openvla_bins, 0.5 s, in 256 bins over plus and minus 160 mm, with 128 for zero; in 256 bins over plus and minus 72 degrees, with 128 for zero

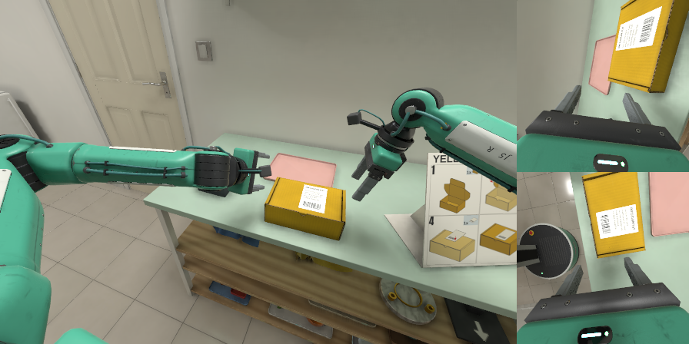R 251 32 534, -25 74 62, 33 -54 78, 80. L 12 -1 620, 52 1 85, -17 98 9, 80. Base. Head 21 34. Camera 528, 0 -82 -57

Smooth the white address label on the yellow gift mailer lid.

148 126 114 128 128 128 185 128 128 128 128 128 128 186 128 128 128 128 128
